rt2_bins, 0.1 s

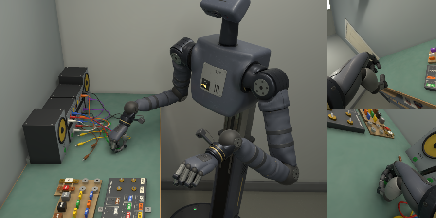R 379 -321 -4, 0 10 -99, 100 5 0, 0, tips 17 38 106, 19 54 108, 7 43 74, -10 40 66, -22 39 59. L 527 259 264, 58 0 -82, -82 0 -58, 9, tips 18 -30 106, 18 -65 108, 7 -43 74, -10 -40 66, -21 -39 59. Base. Camera 1036 760 929, -57 -66 -48, -76 64 2

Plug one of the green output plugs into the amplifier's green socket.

0 128 128 128 128 128 128 255 129 130 127 129 125 127 128 128 126 128 128 126 129 128 126 128 128 128 128 128 128 230 128 128 128 128 128 128 128 128 128 128 128 128 128 128 128 128 128 128
